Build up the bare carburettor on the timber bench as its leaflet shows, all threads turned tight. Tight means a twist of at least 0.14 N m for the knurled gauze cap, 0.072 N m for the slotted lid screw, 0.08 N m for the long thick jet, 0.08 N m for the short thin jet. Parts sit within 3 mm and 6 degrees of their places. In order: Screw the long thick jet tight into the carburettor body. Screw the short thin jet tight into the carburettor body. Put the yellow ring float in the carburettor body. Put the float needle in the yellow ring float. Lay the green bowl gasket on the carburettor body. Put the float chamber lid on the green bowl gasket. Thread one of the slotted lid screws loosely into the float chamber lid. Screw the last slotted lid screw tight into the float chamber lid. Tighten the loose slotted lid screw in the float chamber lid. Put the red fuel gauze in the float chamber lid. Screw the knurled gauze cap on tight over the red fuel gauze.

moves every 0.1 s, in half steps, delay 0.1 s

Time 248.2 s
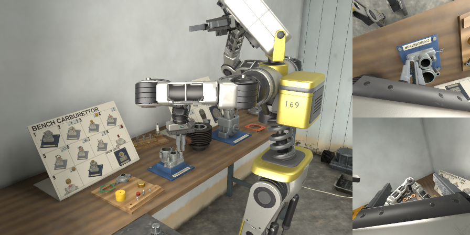C518 R519517554421507439441515579110e564570633 L500645558500600499404500472008e475566495

hold
L500500500500500500510
L500500500500500500504
hold
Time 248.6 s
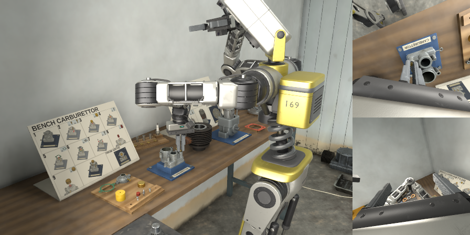C518 R519517554421507439441515579110e564570633 L500645558500600500404500474018e475566495

hold
hold
hold
L500494500500490500500
L500490500500476500500
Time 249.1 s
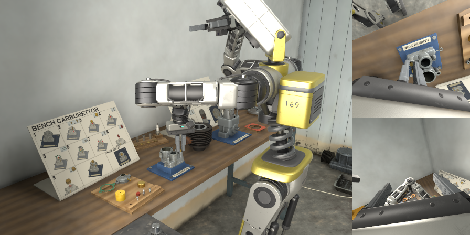C518 R519517554421507439441515579110e564570633 L500645558500600500404500473012e475566495

L500492500500460500500
L500498500500446500500e498496502
L500500500500440500500
L500500500500444500500
